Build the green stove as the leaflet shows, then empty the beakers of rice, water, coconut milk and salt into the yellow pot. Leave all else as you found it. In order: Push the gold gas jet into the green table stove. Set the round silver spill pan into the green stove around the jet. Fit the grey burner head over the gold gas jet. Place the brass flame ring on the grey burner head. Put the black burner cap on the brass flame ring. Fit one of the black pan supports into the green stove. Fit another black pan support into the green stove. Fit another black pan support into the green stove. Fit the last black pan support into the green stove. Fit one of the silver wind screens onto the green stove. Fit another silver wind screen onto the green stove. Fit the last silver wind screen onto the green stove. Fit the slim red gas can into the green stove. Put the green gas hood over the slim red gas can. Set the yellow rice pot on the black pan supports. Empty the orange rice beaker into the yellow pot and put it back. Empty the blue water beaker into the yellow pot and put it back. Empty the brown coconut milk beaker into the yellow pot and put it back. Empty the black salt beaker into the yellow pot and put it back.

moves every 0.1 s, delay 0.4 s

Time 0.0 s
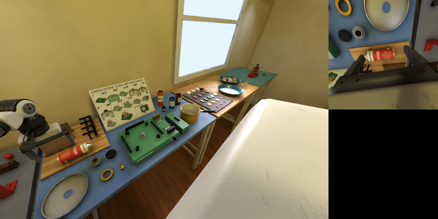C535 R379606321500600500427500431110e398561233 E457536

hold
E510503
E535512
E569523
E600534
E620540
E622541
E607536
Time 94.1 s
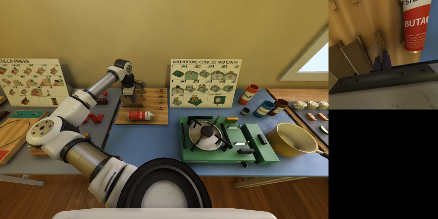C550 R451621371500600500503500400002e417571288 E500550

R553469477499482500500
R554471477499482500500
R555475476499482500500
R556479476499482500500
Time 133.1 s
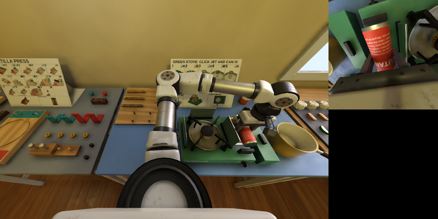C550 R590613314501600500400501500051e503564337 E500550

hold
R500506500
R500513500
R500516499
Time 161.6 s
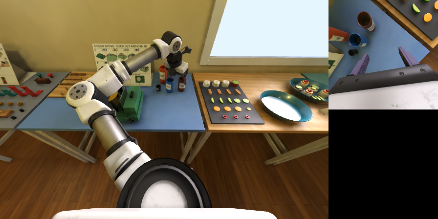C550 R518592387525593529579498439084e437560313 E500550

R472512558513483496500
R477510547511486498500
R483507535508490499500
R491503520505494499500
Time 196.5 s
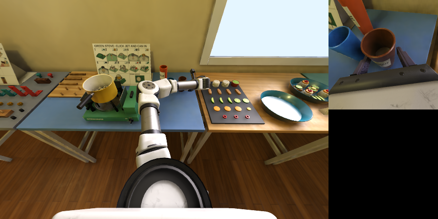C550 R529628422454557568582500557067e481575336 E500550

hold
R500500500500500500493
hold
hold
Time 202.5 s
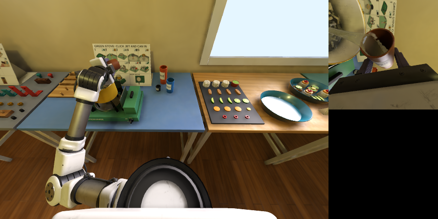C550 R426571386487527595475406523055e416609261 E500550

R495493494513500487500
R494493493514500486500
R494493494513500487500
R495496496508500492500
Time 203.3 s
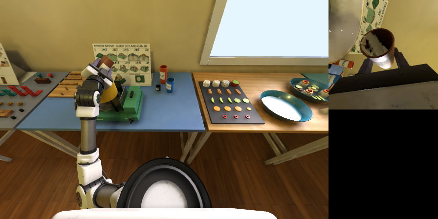C550 R422566381492496600443418492055e428630257 E500550

hold
hold
hold
hold
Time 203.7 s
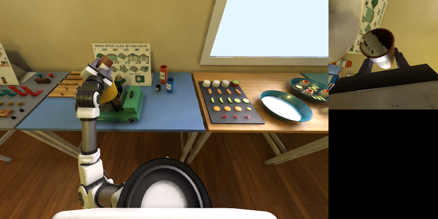C550 R422566381491496600442419491055e429631258 E500550

hold
hold
hold
hold
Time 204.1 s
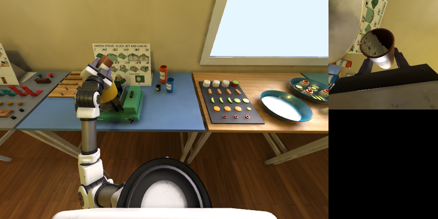C550 R422566381491496600442419492055e429631258 E500550

R503503503494500506500
R507507507488500513500e481475499
R510509510480500520500
R510510510475500526500
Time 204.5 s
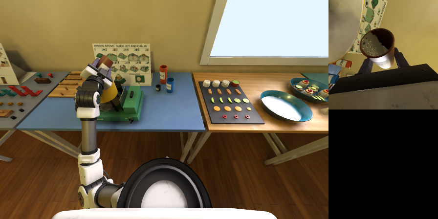C550 R422566381491496600442419492055e429631258 E500550

R510509510471500529500
R508507508469500531500e473424518
R507507507468500532500e480420522
R506509505469500532500e490425526
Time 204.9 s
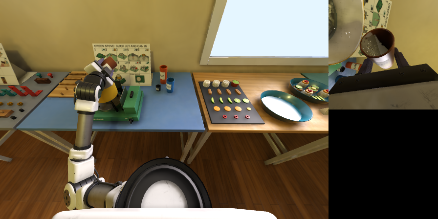C550 R425569384490515598461408510055e423622258 E500550

R506511506469500531500e500431532
R507513507469500531500
R507514507469500532500
R509514507471500530500
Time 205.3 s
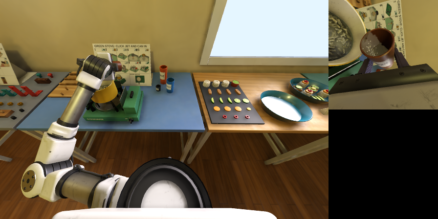C550 R428572388475549584504414551055e411592265 E500550

R522507509481501520500
R538502512492504509500
R553500516497506503500
R561501519498507503500
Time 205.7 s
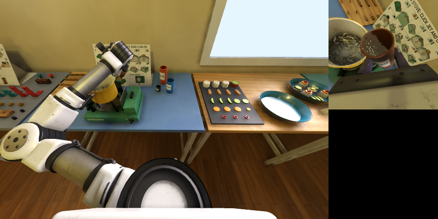C550 R431579390448564557535455582055e414567280 E500550

R565501521498507503500
R565500521497507503500
R566499520497507503500
R566500520498508504500
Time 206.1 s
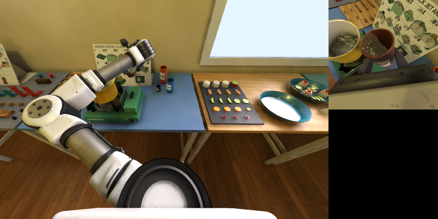C550 R448580396442563552545472585055e423558295 E500550

R565500521498507504500
R565500521498507504500
R565501520498508504500
R564504520498508504500
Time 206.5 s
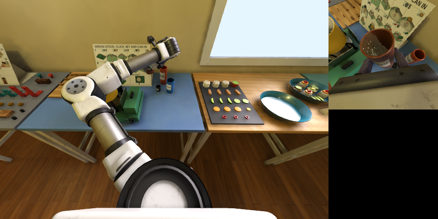C550 R476580405445563555555478581055e438555312 E500550

R562513519498508505500
R558525518498509505500
R547541515498510505500
R533554511498510505500
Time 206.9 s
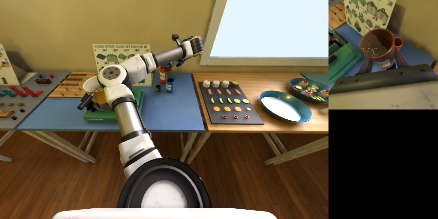C550 R503580413447561559565485575055e458553326 E500550

R518563506498509505500
R508565502498508505500
R503560500498507504500
R502551499499506503500
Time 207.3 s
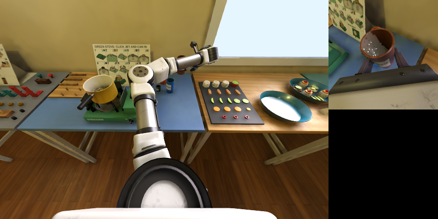C550 R525593421450559563574492567055e478557334 E500550

R501536499
R500523500
R500514500
R500510500
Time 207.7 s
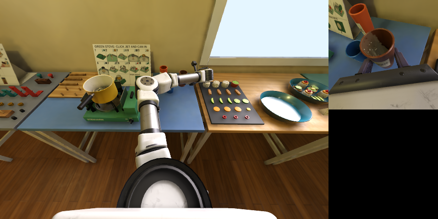C550 R529618422453558567581499558055e481569336 E500550

R500506500
hold
hold
hold
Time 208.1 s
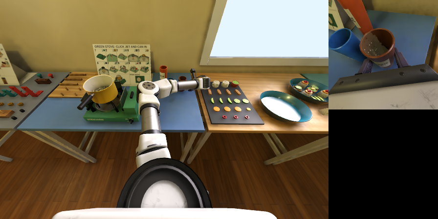C550 R529628422454557567582500557055e481575336 E500550

hold
R499501499
hold
hold
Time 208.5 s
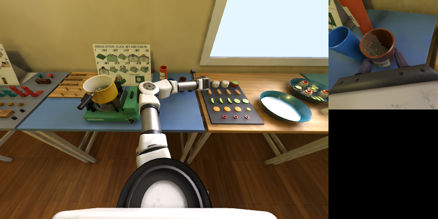C550 R529629422453557568582500557055e481576336 E500550

hold
hold
R499501500500500500529
hold
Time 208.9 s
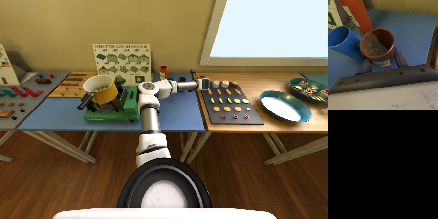C550 R529629422454557568582500557055e481576336 E500550

hold
R500501501
hold
hold
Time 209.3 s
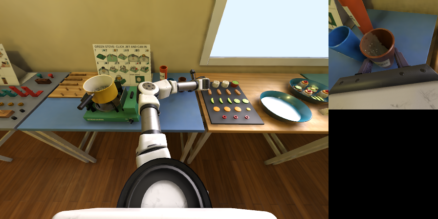C550 R529629422454557568582500557055e481576336 E500550

hold
hold
hold
hold
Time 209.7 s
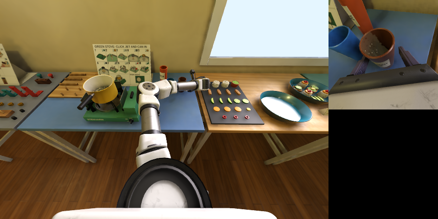C550 R529629422453557568582500557084e481576336 E500550

hold
hold
hold
hold
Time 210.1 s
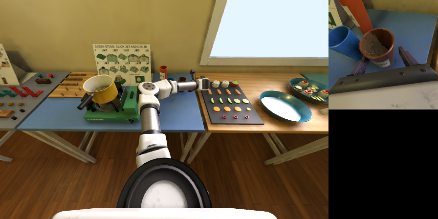C550 R529629422454557568582500557084e481576336 E500550

hold
hold
hold
hold
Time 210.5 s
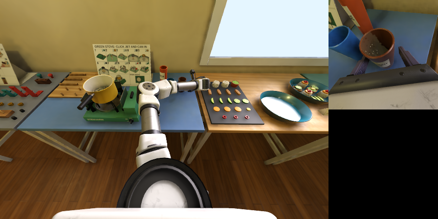C550 R529629422454557568582500557084e481576336 E500550

hold
hold
hold
hold
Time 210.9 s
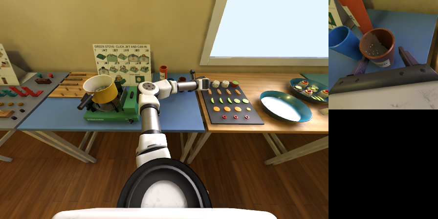C550 R529629422454557568582500557084e481576336 E500550

hold
hold
hold
hold
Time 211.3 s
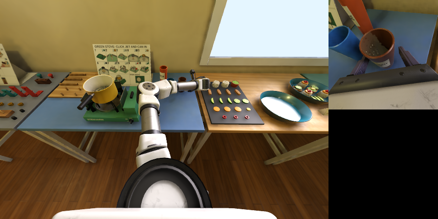C550 R529629422454557568582500557084e481576336 E500550

hold
hold
hold
hold
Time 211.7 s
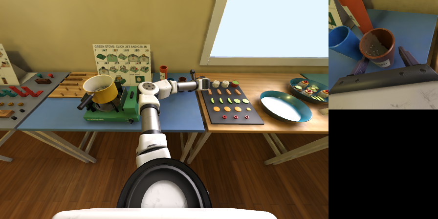C550 R529629422454557568582500557084e481576336 E500550

hold
hold
hold
hold
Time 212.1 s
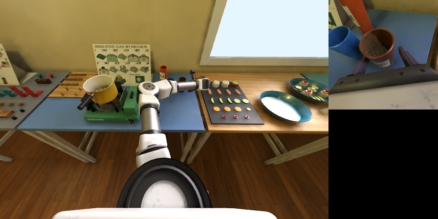C550 R529629422454557568582500557084e481576336 E500550

hold
hold
hold
hold
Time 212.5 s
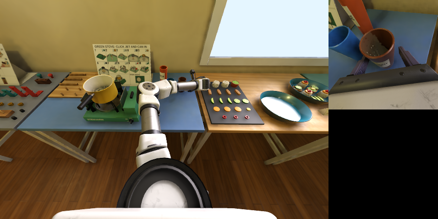C550 R529629422454557568582500557084e481576336 E500550

hold
hold
hold
hold
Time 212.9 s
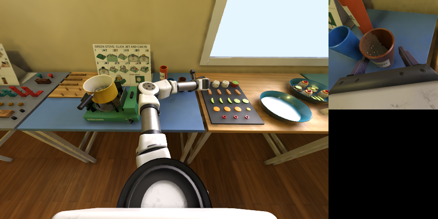C550 R529629422454557568582500557084e481576336 E500550

hold
hold
hold
hold
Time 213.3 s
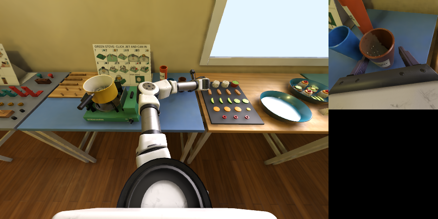C550 R529629422454557568582500557084e481576336 E500550

hold
hold
hold
hold
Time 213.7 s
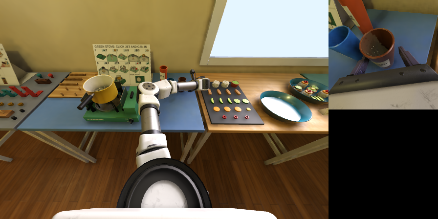C550 R529629422454557568582500557084e481576336 E500550

hold
hold
hold
hold
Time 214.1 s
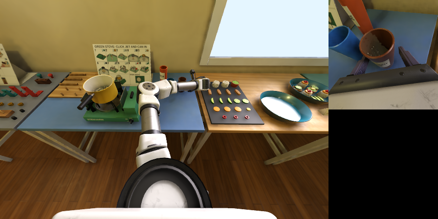C550 R529629422454557568582500557084e481576336 E500550

hold
R504493494500500500493
R508485488
R511479484
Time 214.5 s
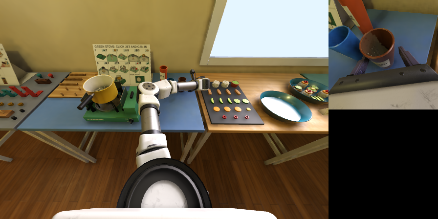C550 R529629422454557568582500557084e481576336 E500550

R510476483500501500493
R504465489499504500500
R492455495499508500493
R475452497500512500500
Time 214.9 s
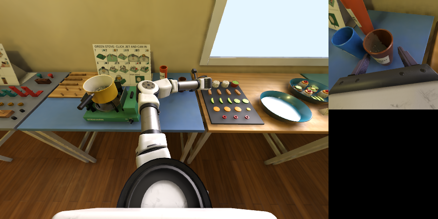C550 R531625419454557568582500557077e481575336 E500550

R459459494500514500500
R447473491500513500500
R441486490500512500500e434487460
R439500489500512500500e437495455
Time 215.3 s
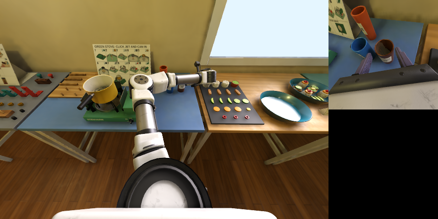C550 R531609414460558571587500549066e476567335 E500550

R441511489500513500500e440504451
R449526490500514499500e450513454
R459538492500514499500e461521460
R476541495500511500500
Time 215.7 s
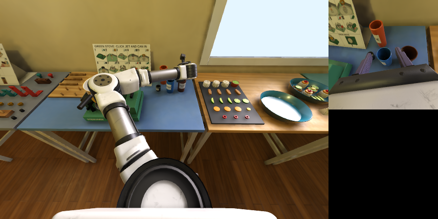C550 R508599411474557578595500532066e449557322 E500550

R490536498500508500500
R498522499
hold
hold
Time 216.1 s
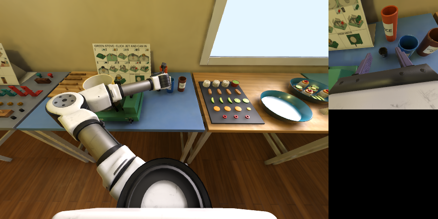C550 R488611407489558581599500513066e428562303 E500550

hold
hold
hold
R500500500
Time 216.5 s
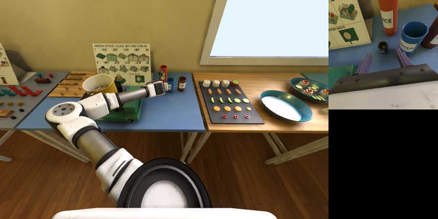C550 R487618406494557582600500508066e424568299 E500550

hold
hold
hold
hold
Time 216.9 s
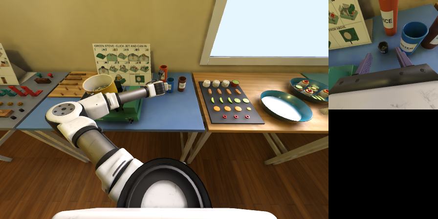C550 R487618406494558582600500508066e424568299 E500550

hold
R498514510
R497528520
R497532525e510518515
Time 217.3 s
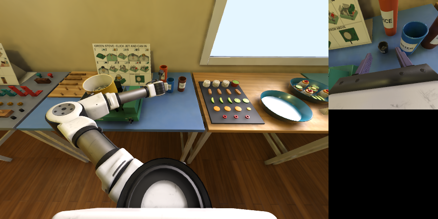C550 R487618406493558582600500508066e424568299 E500550

R498526525
R499520525
R498517522
R499510514
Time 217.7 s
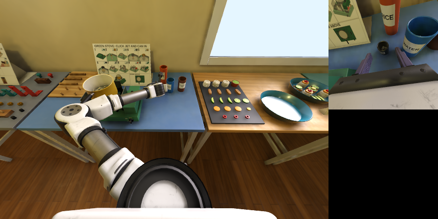C550 R486626412494558581600500508066e426572302 E500550

hold
hold
hold
hold
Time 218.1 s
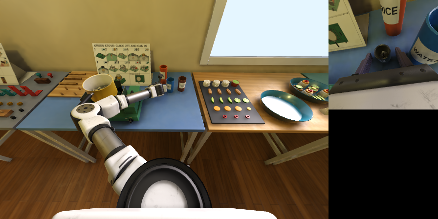C550 R485634422493558581600500508066e431578307 E500550

R499500500500500500493
hold
hold
hold
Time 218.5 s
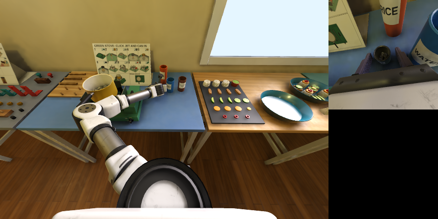C550 R485634422493557582600500508066e431579308 E500550

R500500500500500500493
hold
R500500500500500500493
hold
